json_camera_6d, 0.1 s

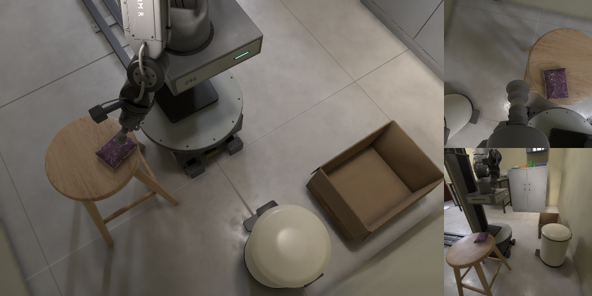R -227 -17 784, -44 68 58, -81 -58 7, 40. Camera 1472, 0 -38 -92
{"arm": {"position": [-0.227, -0.017, 0.784], "rotation": [-0.385, 0.440, -0.811, -0.809, -0.583, 0.068], "gripper": 0.040}}

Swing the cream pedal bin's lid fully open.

{"arm": {"position": [-0.220, -0.014, 0.791], "rotation": [-0.399, 0.476, -0.784, -0.820, -0.568, 0.071], "gripper": 0.040}}
